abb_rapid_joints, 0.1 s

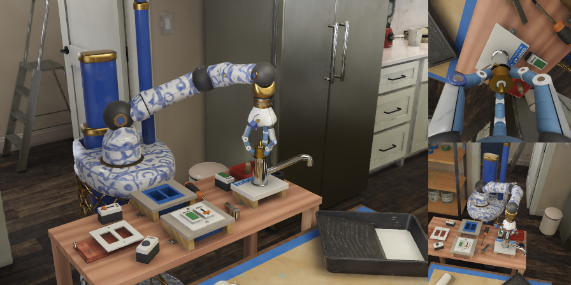R joints 101 -69 83 75 72 102 172, 464 347 174, -1 1 -100, -99 -17 1, 37, tips 0 -24 146, 23 15 147, -24 15 147. Torso joints 516. Base. Camera 1725 -484 787, -83 43 -36, 46 89 -1
MoveAbsJ [100.6,-69.4,83.2,74.6,71.9,102.2,171.9], vmax, fine, tool0;
g_MoveTo 36.8;
Set_thumb [0.0,-23.6,145.8];
Set_index [23.1,15.2,146.5];
Set_middle [-23.7,14.6,146.7];
Set_torso [516.2];
Set_base [0.0,0.0,0.0];

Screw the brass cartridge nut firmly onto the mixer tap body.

MoveAbsJ [100.7,-67.7,85.5,74.1,69.7,100.7,164.1], vmax, fine, tool0;
g_MoveTo 38.3;
Set_thumb [0.0,-25.5,145.3];
Set_index [23.5,14.4,145.5];
Set_middle [-24.7,14.5,145.6];
Set_base [-0.1,-0.1,0.0];
